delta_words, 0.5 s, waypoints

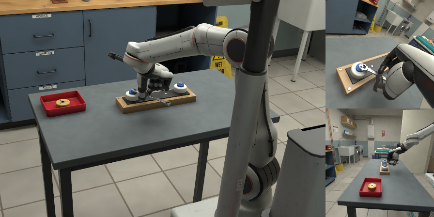R -13 722 1392, -6 98 18, 51 -13 85, 0, tips 25 54 155, 26 80 158, 10 64 89, -15 61 80, -32 60 72. Camera 791, 3 49 87, 100 -6 0

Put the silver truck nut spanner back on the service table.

R right 3 up 1 away 4 ccw 7t502514492i504482488m500500500r500500500l501500501
